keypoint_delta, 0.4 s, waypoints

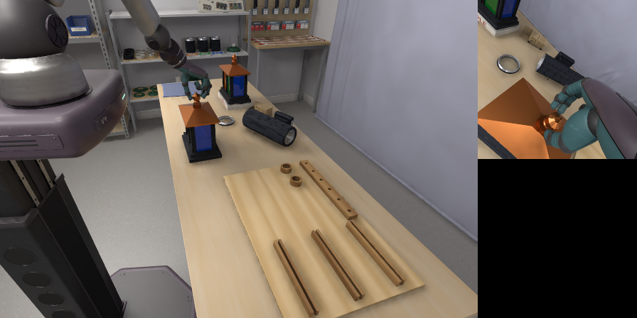R -153 352 928, 0 100 0, 86 0 51, 34, tips 14 22 124, 23 71 126, 7 71 126, -10 40 66, -21 39 59. Base. Camera 578, 0 56 83, 100 -1 0

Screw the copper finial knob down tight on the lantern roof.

R501501499515499475481499521t500500500i500501500r500500500l500500500 B500500500
